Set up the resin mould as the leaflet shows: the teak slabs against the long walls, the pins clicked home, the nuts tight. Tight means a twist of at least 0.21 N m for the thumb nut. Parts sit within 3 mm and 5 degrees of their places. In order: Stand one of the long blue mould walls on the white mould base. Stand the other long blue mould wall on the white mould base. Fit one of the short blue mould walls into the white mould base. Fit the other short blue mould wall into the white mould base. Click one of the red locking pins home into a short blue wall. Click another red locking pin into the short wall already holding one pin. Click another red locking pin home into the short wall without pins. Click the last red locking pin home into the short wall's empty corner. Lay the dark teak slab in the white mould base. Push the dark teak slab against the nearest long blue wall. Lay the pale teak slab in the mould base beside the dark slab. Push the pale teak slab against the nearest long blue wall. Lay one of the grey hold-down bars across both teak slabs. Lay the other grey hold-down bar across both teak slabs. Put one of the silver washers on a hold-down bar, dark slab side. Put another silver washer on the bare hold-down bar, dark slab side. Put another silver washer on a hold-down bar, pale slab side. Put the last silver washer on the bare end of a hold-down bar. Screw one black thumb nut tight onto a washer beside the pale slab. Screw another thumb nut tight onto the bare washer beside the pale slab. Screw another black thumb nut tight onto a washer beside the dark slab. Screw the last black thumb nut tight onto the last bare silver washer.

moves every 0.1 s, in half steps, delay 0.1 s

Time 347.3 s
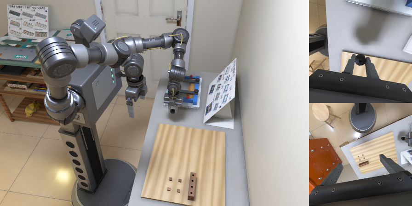C542 R480697463500600500533500594110e425610426 L529792560500600500600500496030e533694613

L556500618501408498500e449502610
L548500622500406500500e442502609
L538498624500408500500e439500598
L530500627501408498500e436500588
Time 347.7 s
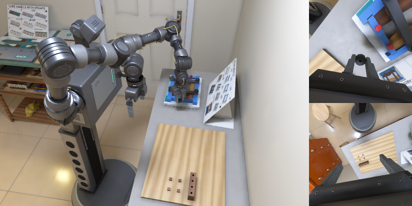C542 R480697463500600500533500594110e425610426 L539792585500600500580500559030e521694635

L520500626501408498500
L514498627501406498500
L504500626500408500500
L496500629500410500500
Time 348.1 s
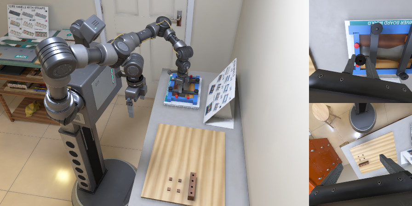C542 R480697463500600500533500594110e425610426 L542792612500600500525500597030e506696651

L488500633500410497500
L481502635501408498500
L472506632501410498500
L469508624501416498500
